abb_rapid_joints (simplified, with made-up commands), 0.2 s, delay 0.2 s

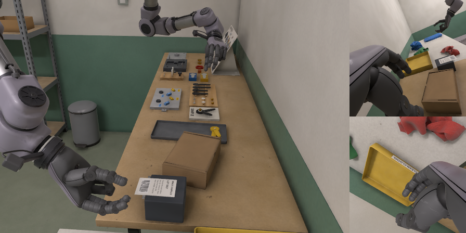R joints -30 71 71 158 -29 84, 387 -642 1099, 97 24 0, 0 0 -100, 33, tips 15 23 125, 23 71 125, 5 70 125, -11 40 67, -27 38 60. L joints -19 18 128 73 -71 -44, 320 129 1115, 0 -50 -87, -50 75 -43, 65, tips 15 -7 124, 24 -87 126, 5 -87 125, -11 -40 66, -27 -38 60. Torso joints 721. Base. Camera 643 -998 1468, -35 83 -44, 92 39 0
T_ROB_R: MoveAbsJ [-30.5,71.3,71.1,157.9,-28.8,83.9], v10, fine, tool0;
T_ROB_R: g_MoveTo 32.7;
T_ROB_R: Set_thumb [15.0,22.8,124.6];
T_ROB_R: Set_index [22.6,70.6,125.3];
T_ROB_R: Set_middle [5.0,70.5,125.1];
T_ROB_R: Set_ring [-11.3,40.1,66.5];
T_ROB_R: Set_little [-27.0,37.7,59.8];
T_ROB_L: MoveAbsJ [-19.4,18.2,127.6,72.6,-71.3,-44.3], v10, fine, tool0;
T_ROB_L: g_MoveTo 64.8;
T_ROB_L: Set_thumb [14.8,-7.0,124.5];
T_ROB_L: Set_index [24.1,-87.0,125.8];
T_ROB_L: Set_middle [5.0,-86.7,125.0];
T_ROB_L: Set_ring [-11.3,-39.8,66.0];
T_ROB_L: Set_little [-27.0,-37.6,59.5];
Set_torso [720.8];
Set_base [0.0,0.0,0.0];

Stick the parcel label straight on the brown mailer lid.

T_ROB_R: MoveAbsJ [-30.4,71.1,71.1,158.0,-28.7,83.8], v300, fine, tool0;
T_ROB_R: g_MoveTo 32.8;
T_ROB_R: Set_thumb [15.1,22.7,124.6];
T_ROB_R: Set_index [22.7,70.7,125.3];
T_ROB_R: Set_middle [5.0,70.6,125.2];
T_ROB_R: Set_ring [-11.3,39.3,66.0];
T_ROB_R: Set_little [-27.1,36.9,59.3];
T_ROB_L: MoveAbsJ [-19.4,18.4,127.6,72.7,-71.2,-44.3], v300, fine, tool0;
T_ROB_L: g_MoveTo 64.5;
T_ROB_L: Set_thumb [14.9,-6.9,124.5];
T_ROB_L: Set_index [23.7,-87.2,125.7];
T_ROB_L: Set_middle [5.0,-86.3,125.4];
T_ROB_L: Set_ring [-11.5,-39.8,66.1];
T_ROB_L: Set_little [-27.3,-37.4,60.0];
Set_base [-21.2,120.4,-4.7];
